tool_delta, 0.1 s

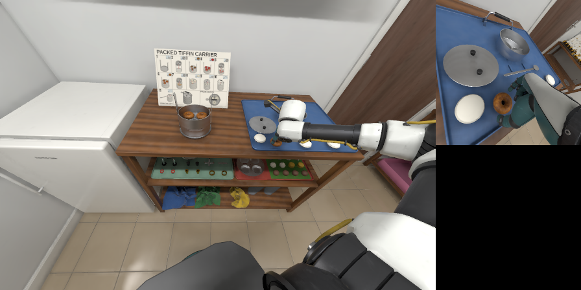R 310 468 489, -10 99 2, 75 6 66, 41, tips 15 8 124, 15 85 125, 6 43 74, -10 40 66, -21 39 59. Base. Head -25 40. Camera 508, 4 73 68, 100 -6 0

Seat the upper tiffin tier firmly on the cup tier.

R499501512500500500500t501499500i500500500m500500500r500500500l500500500 B500500500
